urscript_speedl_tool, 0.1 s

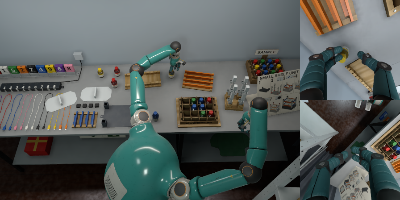R 440 1240 647, 0 100 -1, -70 1 71, 8, tips 0 -13 145, 12 11 146, -12 12 146. L 101 1434 1238, -1 100 0, -58 -1 -82, 36, tips 0 27 145, 12 -26 147, -12 -26 147. Base. Camera 1551, -4 82 57, 100 5 0

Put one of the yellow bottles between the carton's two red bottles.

speedl(in_tool([0.000, 0.000, 0.000, 0.00, 0.00, 0.00]), a=5) # right
rq_move(239) # right
set_thumb([0.000, 0.000, 0.000]) # right
set_index([0.000, 0.000, 0.000]) # right
set_middle([0.000, 0.000, 0.000]) # right
speedl(in_tool([-0.118, -0.049, 0.000, 0.00, 0.00, 0.00]), a=5) # left
rq_move(181) # left
set_thumb([0.000, 0.000, 0.000]) # left
set_index([0.000, 0.000, 0.000]) # left
set_middle([0.000, 0.000, 0.000]) # left
set_base([0.000, 0.000, 0.00])
